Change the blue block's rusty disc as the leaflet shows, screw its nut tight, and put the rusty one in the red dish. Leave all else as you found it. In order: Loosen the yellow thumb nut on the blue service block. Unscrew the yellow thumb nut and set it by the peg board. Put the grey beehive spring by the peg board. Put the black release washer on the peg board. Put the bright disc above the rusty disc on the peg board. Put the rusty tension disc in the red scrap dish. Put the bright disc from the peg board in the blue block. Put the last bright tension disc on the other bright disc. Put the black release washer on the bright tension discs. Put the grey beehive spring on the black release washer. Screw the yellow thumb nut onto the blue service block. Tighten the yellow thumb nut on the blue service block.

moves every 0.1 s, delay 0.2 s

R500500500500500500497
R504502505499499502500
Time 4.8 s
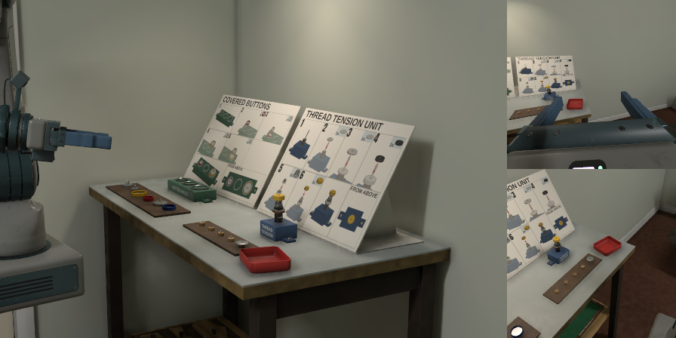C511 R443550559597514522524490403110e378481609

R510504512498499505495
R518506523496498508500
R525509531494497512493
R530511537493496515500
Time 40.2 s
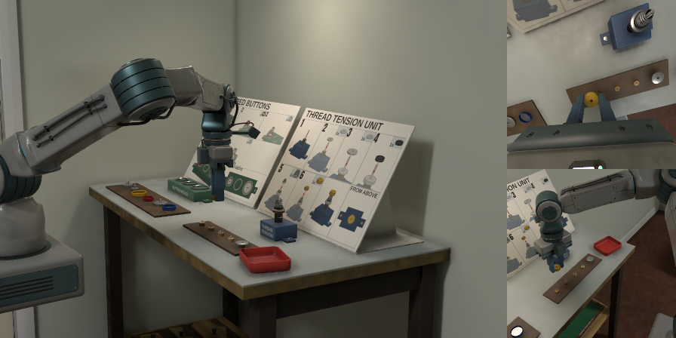C511 R480604667500600500523500403026e454529585

R485510505
R493505503
hold
hold
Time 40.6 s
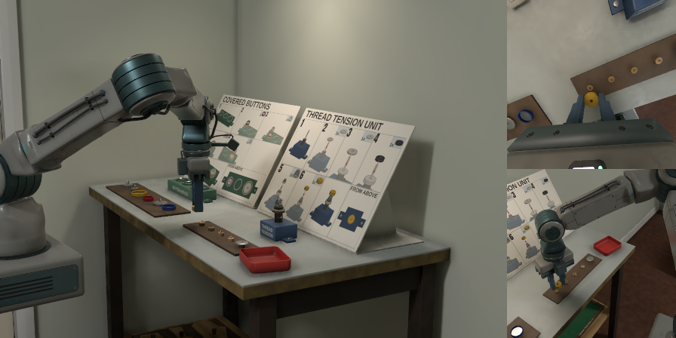C511 R472609670501600500519500402026e455528586

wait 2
R501500500
R502502500
R503504500
R504504500
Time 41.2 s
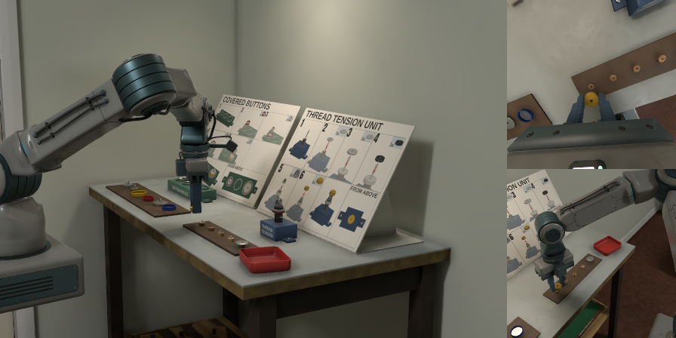C511 R471610670500600500519500402026e455529587

R504504501
R504504501
R504504501e504507499
R504504500e504507499
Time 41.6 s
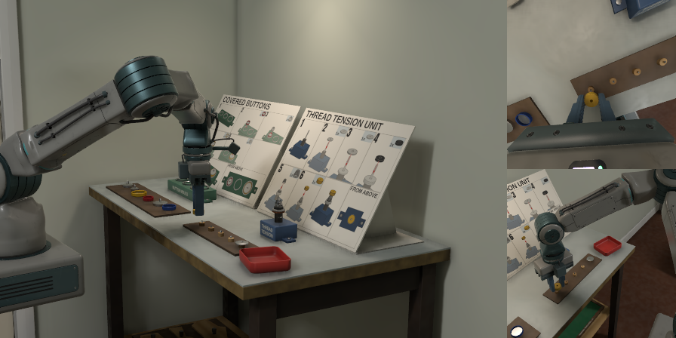C511 R473611670500600500519500402026e456530587

R503505500
R502505500
R501506501
R501506500
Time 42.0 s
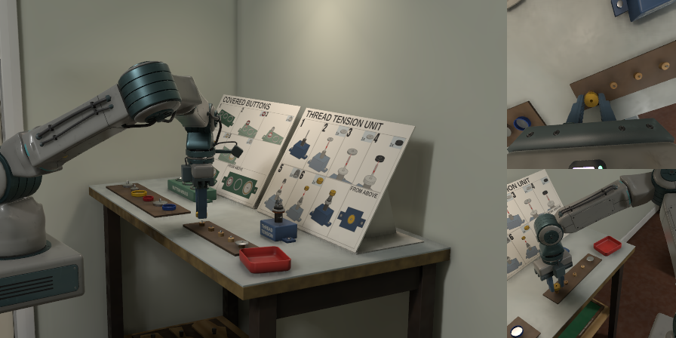C511 R474614670500600500519500402026e457532587

R500505500
R500505500
hold
R500500500
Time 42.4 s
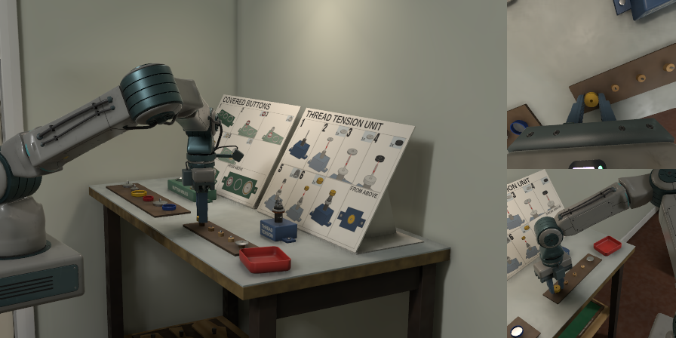C511 R475616670500600500519500402026e458533588

hold
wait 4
R500500500500500500510
R500500500500500500509
hold
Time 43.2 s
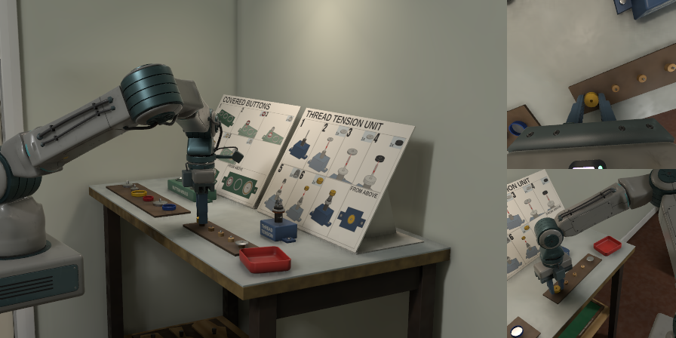C511 R475616670501600500519500402026e458533588

R500494500
R500486500
R504478498501501499500
R510473496501502497497
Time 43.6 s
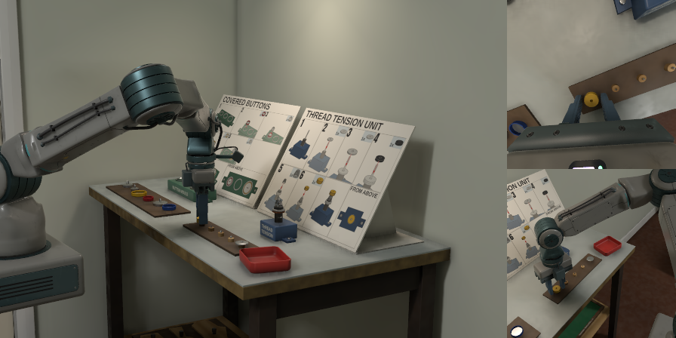C511 R475615670500600500519500402035e457532587

R522472491501503494500
R534474487501504490500e488488490
R543475484501506487500e488489489
R546474483502506485495e487489490
